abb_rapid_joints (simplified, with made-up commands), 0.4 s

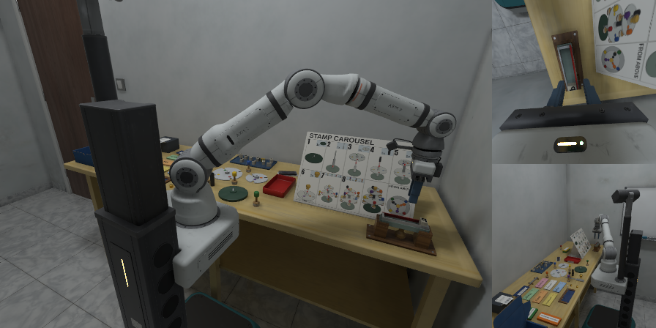R joints 64 47 63 0 71 -153, 363 -607 158, 0 1 -100, 100 -1 0, 36. Torso joints 452. Base. Camera -461 -494 518, 81 46 -37, 50 -86 1
MoveAbsJ [63.5,46.9,62.5,0.2,70.9,-153.1], v10, fine, tool0;
g_MoveTo 35.7;
Set_torso [452.1];
Set_base [0.0,0.0,0.0];

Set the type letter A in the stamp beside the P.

MoveAbsJ [57.1,32.6,82.4,0.3,65.5,-134.7], v300, fine, tool0;
Set_base [0.2,0.0,0.0];
